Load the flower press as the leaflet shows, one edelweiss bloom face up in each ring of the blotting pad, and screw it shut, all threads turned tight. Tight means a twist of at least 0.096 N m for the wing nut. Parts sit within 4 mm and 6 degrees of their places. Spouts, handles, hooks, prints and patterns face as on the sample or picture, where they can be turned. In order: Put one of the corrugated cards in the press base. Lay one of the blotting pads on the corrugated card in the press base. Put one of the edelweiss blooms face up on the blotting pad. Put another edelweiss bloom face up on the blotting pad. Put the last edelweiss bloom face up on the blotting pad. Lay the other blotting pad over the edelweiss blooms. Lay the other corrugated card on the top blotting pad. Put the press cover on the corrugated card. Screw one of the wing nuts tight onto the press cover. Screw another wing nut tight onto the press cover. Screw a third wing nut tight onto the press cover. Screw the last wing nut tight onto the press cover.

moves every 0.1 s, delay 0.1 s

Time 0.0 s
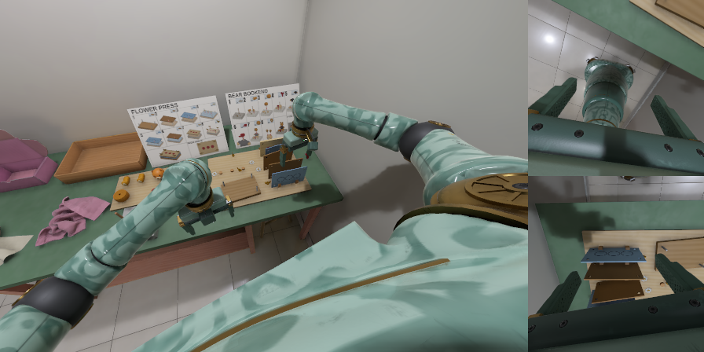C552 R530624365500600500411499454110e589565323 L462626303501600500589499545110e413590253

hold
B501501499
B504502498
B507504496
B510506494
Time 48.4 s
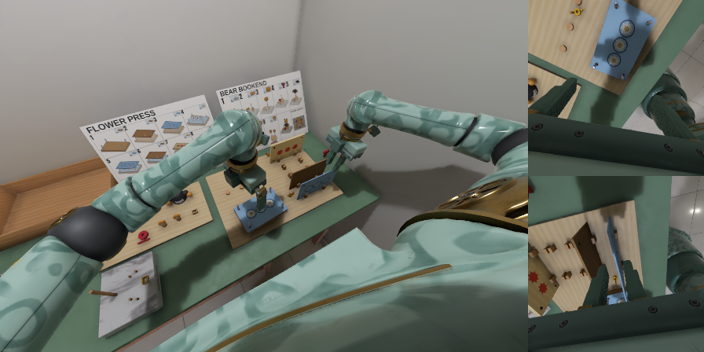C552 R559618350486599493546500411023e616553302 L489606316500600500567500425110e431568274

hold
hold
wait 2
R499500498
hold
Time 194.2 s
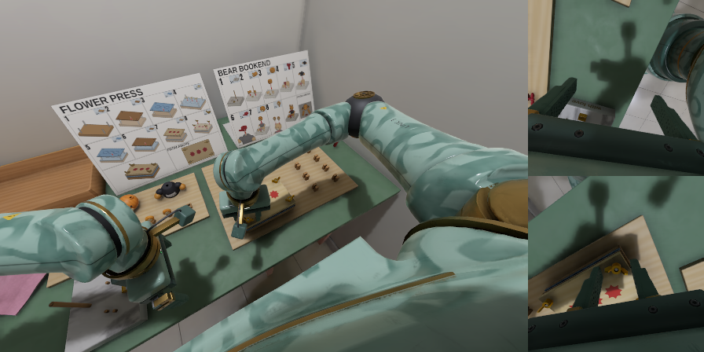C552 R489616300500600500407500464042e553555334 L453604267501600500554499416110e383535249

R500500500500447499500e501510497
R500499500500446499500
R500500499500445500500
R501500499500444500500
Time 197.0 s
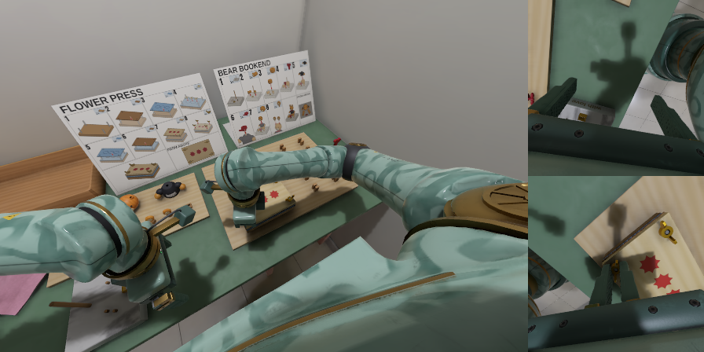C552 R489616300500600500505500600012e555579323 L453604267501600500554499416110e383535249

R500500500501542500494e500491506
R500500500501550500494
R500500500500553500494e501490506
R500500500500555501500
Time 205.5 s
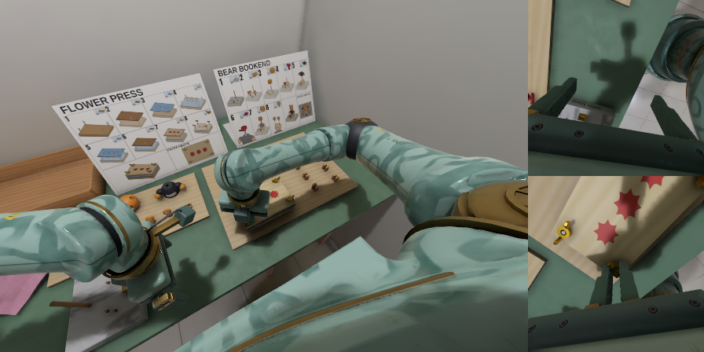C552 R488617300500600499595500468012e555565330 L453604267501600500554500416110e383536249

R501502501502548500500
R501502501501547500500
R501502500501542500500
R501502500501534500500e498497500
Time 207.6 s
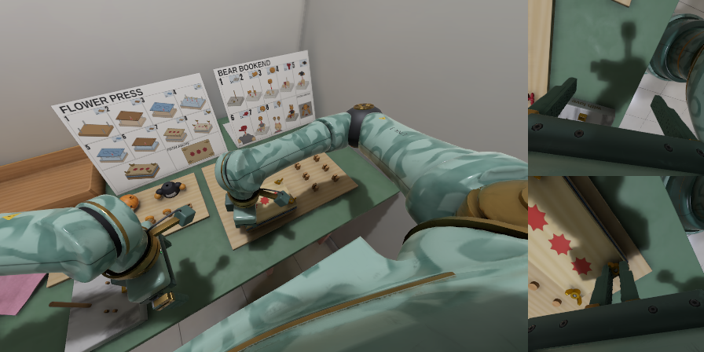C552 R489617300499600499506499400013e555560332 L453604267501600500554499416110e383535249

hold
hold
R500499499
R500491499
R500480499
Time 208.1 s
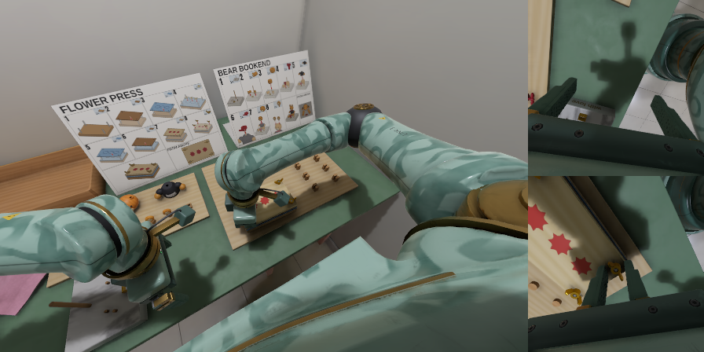C552 R489615300499600499506499400026e554559332 L453604267501600500554499416110e383535249

R500467500
R500457499
R500452499
R500452499e496463504
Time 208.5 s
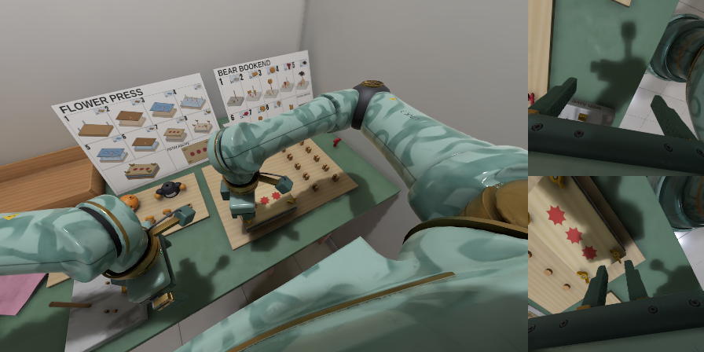C552 R489598300499600500506500400026e553545335 L453604267501600500554499416110e383535249

R500461499e498471502
R500472499e498479500
R500485499
R500495500
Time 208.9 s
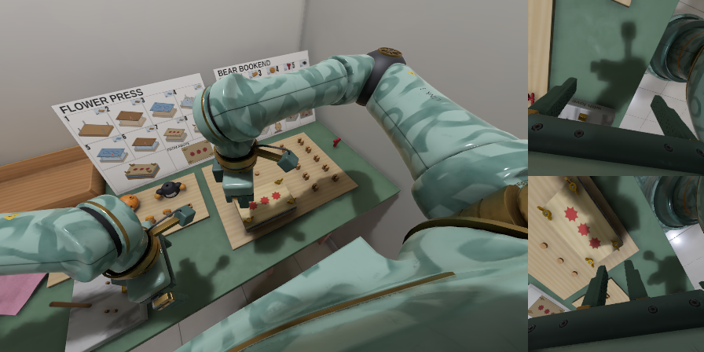C552 R489586300500600499506499400026e552536336 L453604267501600500554500416110e383536249

hold
hold
hold
hold
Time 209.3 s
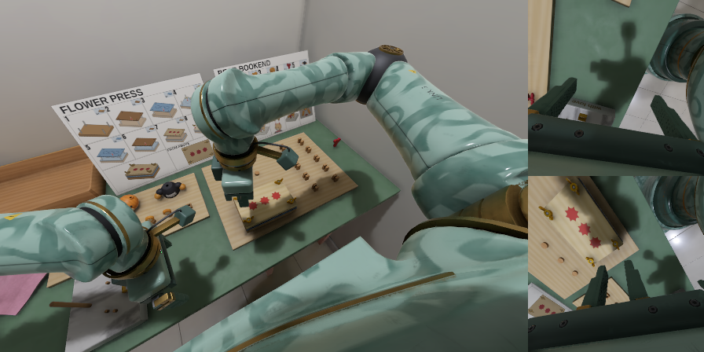C552 R489586300500600499506499400026e552536336 L453604267501600500554499416110e383536249

hold
hold
hold
hold
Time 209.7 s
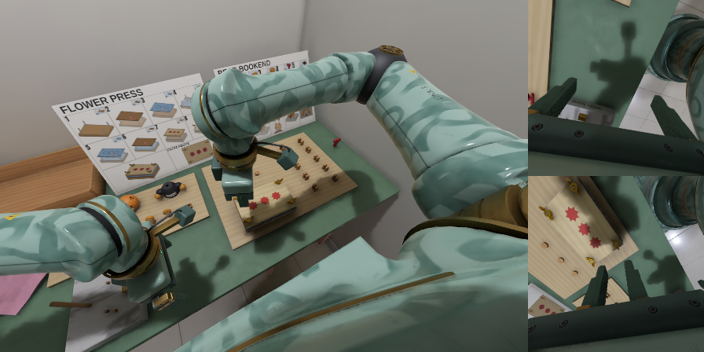C552 R489586300500600499506499400026e552536336 L453604267501600500554499416110e383536249

hold
hold
hold
hold
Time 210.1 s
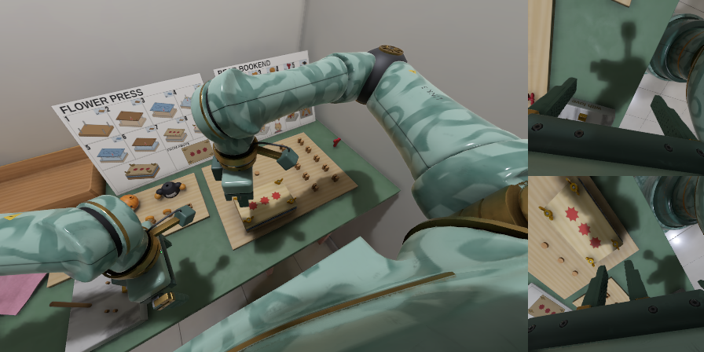C552 R489586300500600499506499400026e552536336 L453604267501600500554499416110e383536249

done
